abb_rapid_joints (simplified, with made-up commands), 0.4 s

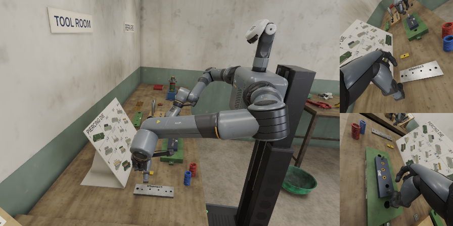R joints 42 75 -68 136 49 -43 26, 438 -101 89, -2 -2 -100, 60 80 -3, 14, tips 18 25 106, 26 68 107, 6 44 72, -13 40 64. L joints 50 92 -64 101 127 -52 -64, 515 363 110, -2 3 -100, -37 93 3, 35, tips 17 -12 112, 27 -82 113, 6 -44 75, -13 -40 67. Torso joints 685. Base. Camera 386 976 633, 6 -92 -38, -99 -9 6
T_ROB_R: MoveAbsJ [41.9,75.5,-68.2,136.1,49.5,-43.4,26.2], v10, fine, tool0;
T_ROB_R: g_MoveTo 14.5;
T_ROB_R: Set_thumb [17.9,24.6,106.4];
T_ROB_R: Set_index [25.9,67.6,106.8];
T_ROB_R: Set_middle [5.6,43.6,72.5];
T_ROB_R: Set_ring [-13.1,40.1,64.3];
T_ROB_L: MoveAbsJ [49.8,91.6,-64.3,100.6,126.9,-51.9,-63.5], v10, fine, tool0;
T_ROB_L: g_MoveTo 34.6;
T_ROB_L: Set_thumb [17.3,-11.6,111.9];
T_ROB_L: Set_index [27.0,-81.6,113.3];
T_ROB_L: Set_middle [5.6,-43.9,74.9];
T_ROB_L: Set_ring [-13.1,-40.2,66.5];
Set_torso [685.3];
Set_base [0.0,0.0,0.0];

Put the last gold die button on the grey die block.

T_ROB_R: MoveAbsJ [40.7,78.2,-64.1,135.3,44.5,-47.6,42.9], v150, fine, tool0;
T_ROB_R: g_MoveTo 14.6;
T_ROB_R: Set_thumb [17.5,24.2,107.7];
T_ROB_R: Set_index [26.0,68.3,109.1];
T_ROB_R: Set_middle [5.6,44.6,74.8];
T_ROB_R: Set_ring [-13.1,40.1,67.3];
T_ROB_L: MoveAbsJ [49.7,91.5,-64.4,100.5,126.8,-51.8,-63.6], v10, fine, tool0;
T_ROB_L: g_MoveTo 35.2;
T_ROB_L: Set_thumb [17.2,-11.0,112.5];
T_ROB_L: Set_index [27.2,-81.8,113.3];
T_ROB_L: Set_middle [5.6,-43.9,75.0];
T_ROB_L: Set_ring [-13.3,-40.3,66.0];
Set_torso [686.7];
